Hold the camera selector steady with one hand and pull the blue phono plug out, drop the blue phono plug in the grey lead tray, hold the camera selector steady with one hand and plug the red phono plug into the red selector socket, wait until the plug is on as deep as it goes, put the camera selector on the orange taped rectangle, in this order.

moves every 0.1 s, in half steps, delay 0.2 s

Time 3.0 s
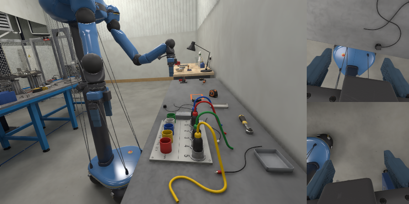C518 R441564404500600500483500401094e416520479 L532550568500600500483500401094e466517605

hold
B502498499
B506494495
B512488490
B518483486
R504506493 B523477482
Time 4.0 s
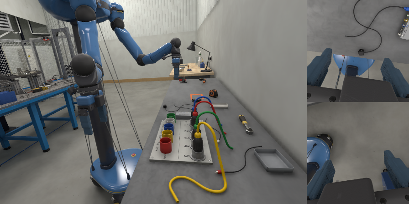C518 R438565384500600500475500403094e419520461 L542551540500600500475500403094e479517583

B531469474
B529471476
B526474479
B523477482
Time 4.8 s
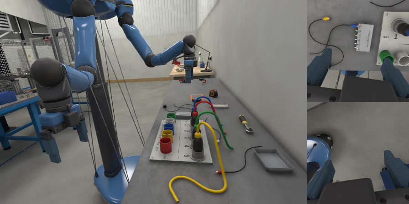C518 R430565353500600500463500407094e420520432 L552551495500600500463500407094e495517546

hold
hold
hold
hold
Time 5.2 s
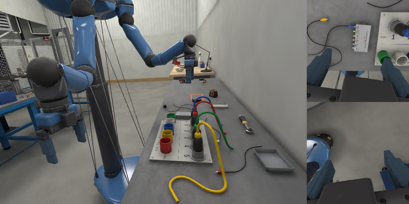C518 R430564354500600500463500407094e420520431 L552550496500600500463500407094e495517545

hold
hold
hold
hold
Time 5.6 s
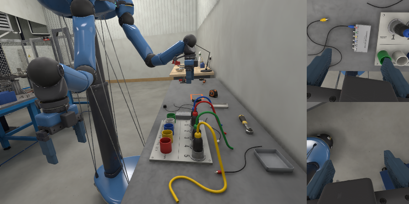C518 R430565353500600500463500407094e420520431 L552551495500600500463500407094e495517545

R510498517 L501502502493490494460
R524500530499500498500 L506508501490478491460
R541502553499498496500 L509516506493460496460
R555502571499498494500 L512520511497444503460
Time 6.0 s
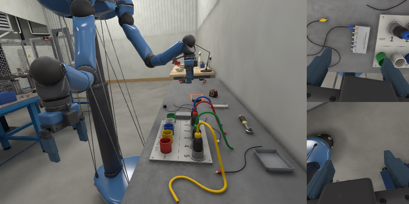C518 R432565357501600500463500407094e421522434 L552551495504600496471497404090e493519547

R564502579497498493500 L511524515500438510460
R565500581497498493500 L511524515503436513462
R566502585497498493500 L511524515507434514500
R564502585498498491500 L509524514509434514500
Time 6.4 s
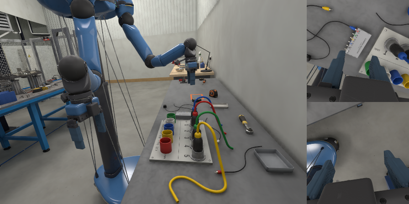C518 R446565373505600498465500406094e423529448 L555557498499600497516497401032e495518548

R565502583500498492500 L509524514511434513500
R565502583499498494500 L507524514513434513500
R565502583499498494500 L509522514514434511500
R567502583500498492500 L511522515513434507500
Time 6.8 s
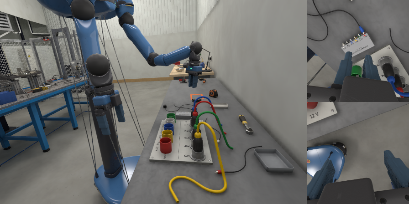C518 R460565392510599496466500406094e423533463 L557562501488599503562509422023e500515547

R567502583500498492500 L511522515511436505500
R567502583500498492500 L509522512511442505500
R567502583500498492500 L506516508510456502500
R567502583499498494500 L503510505506472501500
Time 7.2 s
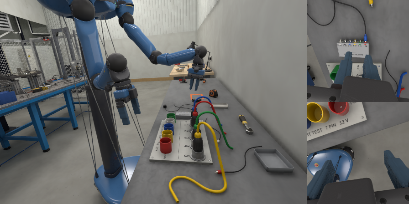C518 R475566410515599495467500406094e420535473 L559567504481598505590519461023e504512546

R565502583499498494500 L501504502504486501500
R565502583498498491500
R567502582498498491500
R567500582500498492500
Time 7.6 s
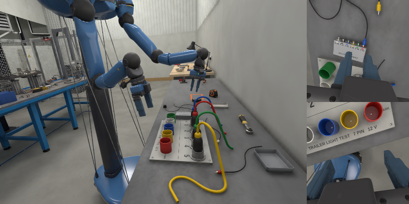C518 R489566429520598494468500405094e417535478 L560569505480598506594521474023e506511546

R567502583500498492500
R569502584498498491500
R569502584498498491500
R567502583499498494500
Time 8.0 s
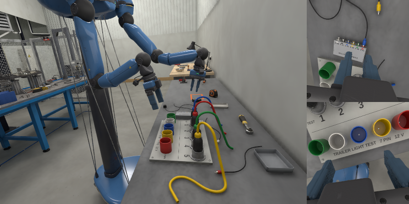C518 R504566447526596492470500405094e418535479 L560569505480598506594521474023e505511546

R567500582499498494500
R569500582498498491500
R569500584498498491500
R569500584499498494500
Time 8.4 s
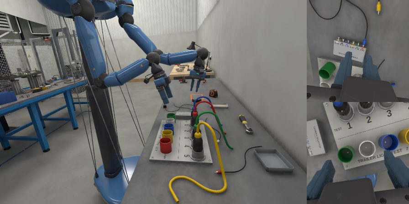C518 R518567465530595491471500404094e425535480 L560569505480598506594521474023e505511546

R569500584499498494500
R569500584498498491500
R565500581498498491500
R560500576497498493500
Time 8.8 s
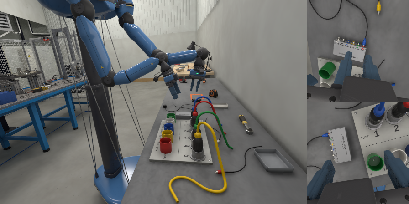C518 R533567484535593489472500404094e435533483 L560569505480598506594521474023e505511546

R546500558499498496500
R531500536501498496500
R514500518
hold
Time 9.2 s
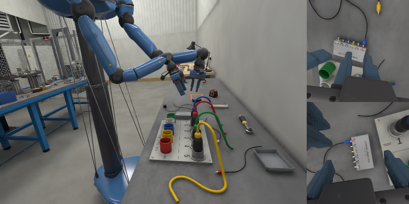C518 R544567497539592489473500404094e444530487 L560569505480598506594521474023e505511546

R500498500
hold
R500500500
R500508500e500508500 L500508502e500510502
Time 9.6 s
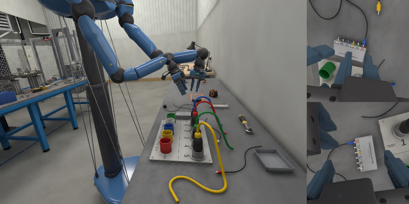C518 R544567497539591489473500404094e444530487 L560569504480598506594521474023e505511546

R500522500e500522500 L500522500e500524502
R500536500e500536500 L500536500e500538502
R500546500e498542500 L500548500e500542500
R500552500e498542500 L500554500e500542502
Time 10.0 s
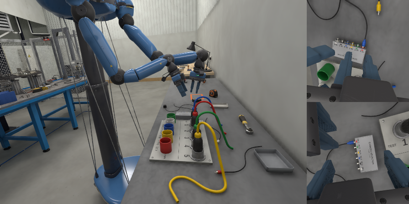C518 R544572497539591489473500404094e444534487 L560573505480598505594521474023e505515546

R500546500e498540500 L500544500e500542500
R498540500e500540500 L500538500e500542502
R498538500e500540500 L500538500e500542502
R500538500e500540500 L500538500e500542502
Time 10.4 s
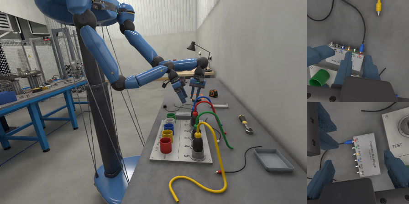C518 R544583497539591489473500404094e444544487 L560584505480598506594521474023e505525546

R500540500e500540500 L500540500e500542500
R500536500e502540500 L500536500e500542502
R500524500e502538500 L500524500e498540501
R500508502
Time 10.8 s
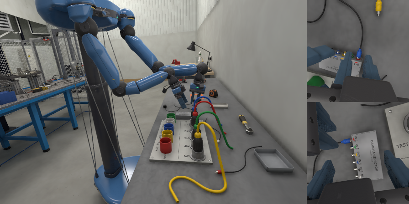C518 R544592497539591489473500404094e444553487 L560593505480598506594521474023e505534546

L498502500
hold
R498502500
L500500500
